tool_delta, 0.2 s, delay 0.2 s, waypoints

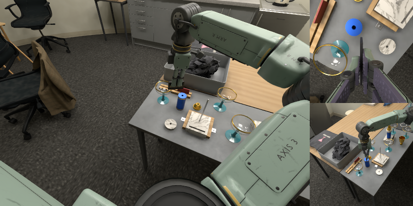R 93 376 467, 0 100 1, 9 1 -100, 3. Base. Camera 1337, 0 74 67, 100 0 0

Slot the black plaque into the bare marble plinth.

R530596487498500536497 B500500500
